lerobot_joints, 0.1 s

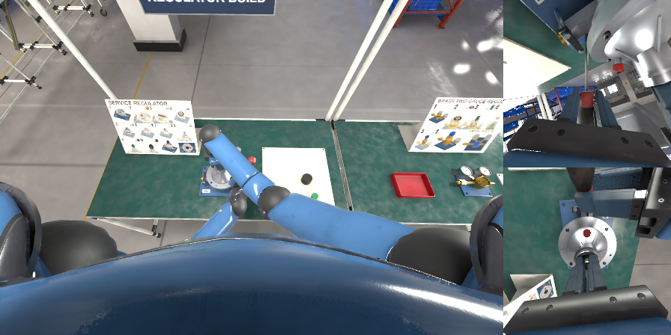R joints -42 33 62 0 -94 -57, 486 151 179, 0 0 -100, -99 -17 0, 10. L joints -38 -14 95 -54 -36 29, 480 41 150, 88 -8 -47, 35 78 51, 28. Torso joints 845. Base. Camera 93 1 942, 45 1 -89, 2 -100 0
{"right_j1.pos": -42.1, "right_j2.pos": 32.6, "right_j3.pos": 61.8, "right_j4.pos": 0.0, "right_j5.pos": -94.1, "right_j6.pos": -57.4, "right_grip.pos": 11, "left_j1.pos": -37.6, "left_j2.pos": -14.0, "left_j3.pos": 95.2, "left_j4.pos": -53.6, "left_j5.pos": -36.1, "left_j6.pos": 28.6, "left_grip.pos": 30, "t1.pos": 845.0, "forward.pos": 0.0, "left.pos": 0.0, "turn_left.pos": 0.0}

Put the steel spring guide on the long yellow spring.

{"right_j1.pos": -42.2, "right_j2.pos": 32.7, "right_j3.pos": 61.6, "right_j4.pos": 0.0, "right_j5.pos": -94.0, "right_j6.pos": -57.3, "right_grip.pos": 49, "left_j1.pos": -37.6, "left_j2.pos": -13.9, "left_j3.pos": 95.1, "left_j4.pos": -54.3, "left_j5.pos": -36.2, "left_j6.pos": 28.7, "left_grip.pos": 0, "t1.pos": 845.1, "forward.pos": 0.1, "left.pos": 0.0, "turn_left.pos": 0.0}
